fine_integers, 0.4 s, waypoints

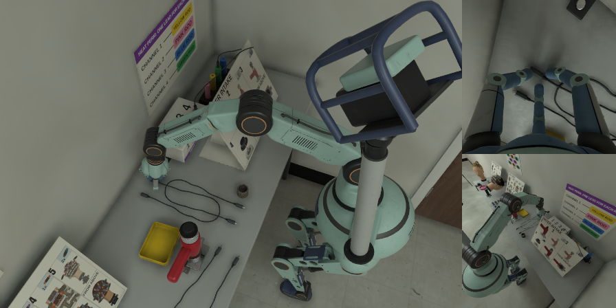R 620 190 20, 17 1 -99, -99 -1 -17, 26, tips 0 -20 146, 18 11 146, -18 11 147. Base. Camera 53 814 1276, 23 -54 -81, -92 -39 0
62018,19017,2046,-21437,21145,-1778,2587,0,-2022,14566,1840,1078,14642,-1834,1075,14661,0,0,0

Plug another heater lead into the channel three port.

62439,18997,1630,-21524,21236,-1656,2687,0,-2179,14700,1866,1099,14653,-1815,1045,14689,-53,21,0
